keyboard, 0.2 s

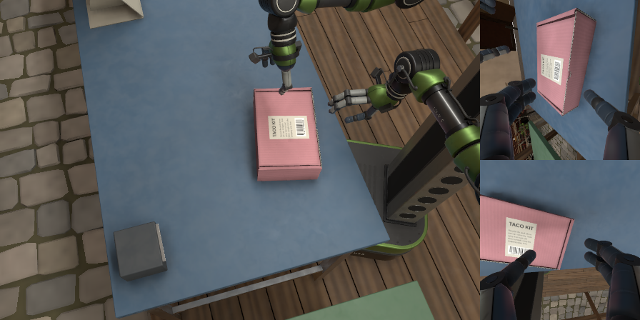R 98 899 675, -7 99 12, -36 -13 92, 74, tips 0 -46 146, 12 45 147, -12 45 147. L 281 948 589, -77 64 -2, 64 77 2, 74, tips 0 46 146, 12 -45 147, -12 -45 147. Base. Camera 1105, 0 90 43, 100 0 0

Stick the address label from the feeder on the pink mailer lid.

R> d1 r7 w9 L> d7 f1 s1
